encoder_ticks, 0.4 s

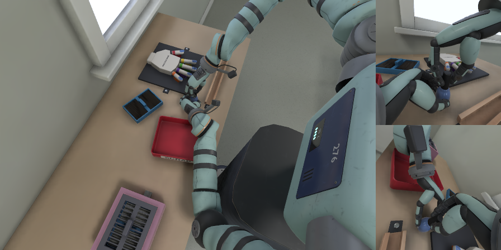R joints 75 71 -104 113 65 -18 24, 414 -196 863, -1 1 -100, 56 83 0, 8, tips 7 26 104, 20 45 105, 5 49 105. L joints 32 1 -59 79 2 -43 113, 416 -193 823, 2 -78 -63, -100 -3 1, 25, tips 12 -20 104, 17 -58 106, 3 -58 106. Torso joints 295. Base. Camera 268 227 1513, 15 -40 -90, -90 -44 5
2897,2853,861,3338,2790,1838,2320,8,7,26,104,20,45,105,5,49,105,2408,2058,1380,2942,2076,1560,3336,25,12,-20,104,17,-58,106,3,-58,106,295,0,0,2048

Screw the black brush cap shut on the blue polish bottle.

2801,2865,980,3368,2670,1733,2509,0,20,45,98,18,37,102,4,37,99,2409,2058,1380,2940,2078,1562,3336,11,15,-46,95,17,-38,99,4,-48,102,295,0,0,2048
